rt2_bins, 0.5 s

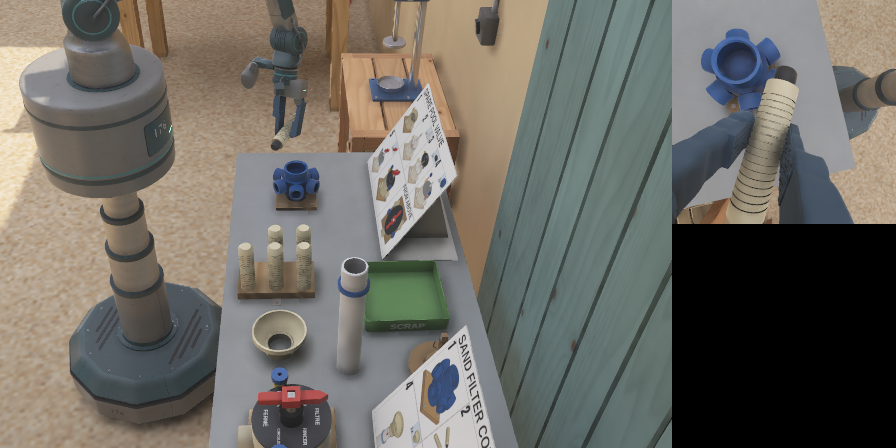R 428 176 146, -1 -32 -95, -98 21 -6, 32. Base. Camera 899 -1351 1192, -15 74 -65, 97 22 3

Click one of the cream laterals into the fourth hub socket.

0 131 156 101 89 140 186 191 128 128 128
